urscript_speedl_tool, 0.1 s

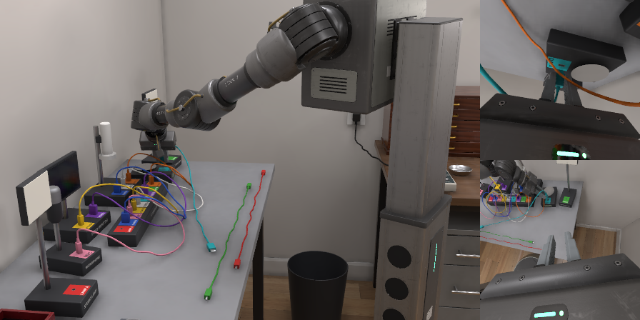R 80 281 1893, -69 71 -17, -24 0 97, 20. L -271 547 1723, 1 82 58, -100 -1 2, 17. Base. Camera 625, 0 31 95, 100 2 0

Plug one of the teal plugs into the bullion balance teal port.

speedl(in_tool([0.000, 0.000, 0.000, 0.00, 0.00, 0.00]), a=5) # right
rq_move(209) # right
speedl(in_tool([0.024, -0.005, 0.016, 0.00, 0.00, 0.00]), a=5) # left
rq_move(255) # left
set_base([0.000, 0.000, 0.00])
